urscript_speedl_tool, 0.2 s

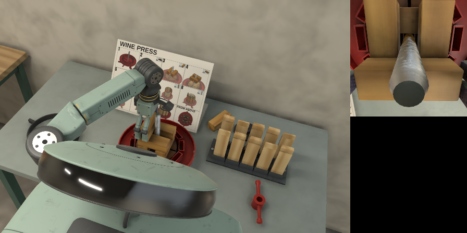R -43 891 807, 0 100 1, -32 0 -95, 120. Base. Camera 1068, 4 72 69, 100 -6 0

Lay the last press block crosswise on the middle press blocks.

speedl(in_tool([0.003, -0.004, -0.099, 0.00, 0.00, 0.00]), a=5)
rq_move(0)
set_base([0.000, 0.000, 0.00])
